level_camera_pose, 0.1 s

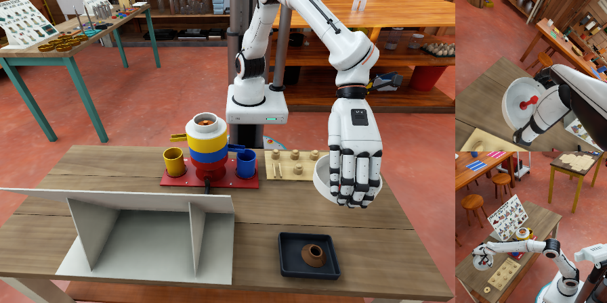R 300 456 436, 0 100 0, -7 0 -100, 136, tips 22 -18 172, 30 155 172, 5 154 177, -18 150 173, -39 147 146. Camera 1328, -1 65 76, 100 2 0
R575614359500600500493500400136t500500500i500500500m500500500r500500500l500500500

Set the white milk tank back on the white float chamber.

R565607363500600501493501400136t496508501i500494502m501484502r500498500l500500499
